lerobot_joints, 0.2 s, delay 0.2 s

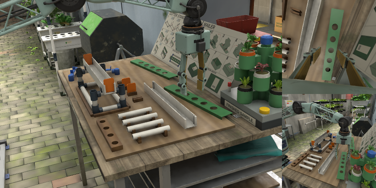R joints 6 69 38 0 74 73, 1103 -119 81, -2 0 -100, 98 18 -2, 77. Torso joints 153. Base. Camera 476 -1287 628, 29 87 -39, 93 -35 -7
{"j1.pos": 6.3, "j2.pos": 68.9, "j3.pos": 37.8, "j4.pos": 0.1, "j5.pos": 74.3, "j6.pos": 73.0, "grip.pos": 44, "t1.pos": 152.7, "forward.pos": 0.0, "left.pos": 0.0, "turn_left.pos": 0.0}

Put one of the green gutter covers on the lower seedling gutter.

{"j1.pos": 6.4, "j2.pos": 70.4, "j3.pos": 35.6, "j4.pos": 0.2, "j5.pos": 74.0, "j6.pos": 73.6, "grip.pos": 44, "t1.pos": 152.8, "forward.pos": 0.0, "left.pos": 0.0, "turn_left.pos": 0.0}
